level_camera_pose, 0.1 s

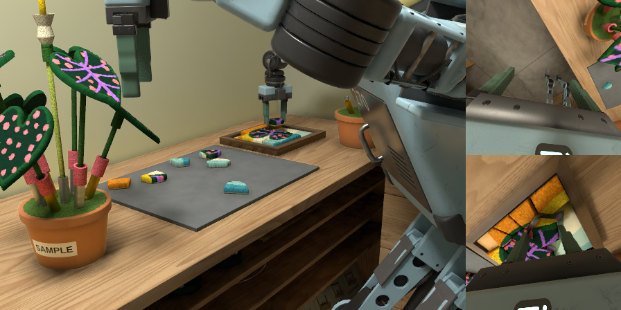R 142 405 1758, -1 100 0, 89 0 45, 58. L -126 97 664, 0 100 1, -4 -1 100, 110. Base. Camera 470, 0 29 96, 100 2 0
R536601689499600500589500545058 L469524416500600501496499600110 B500500500

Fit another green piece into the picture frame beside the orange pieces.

R536602689499600501589500545055
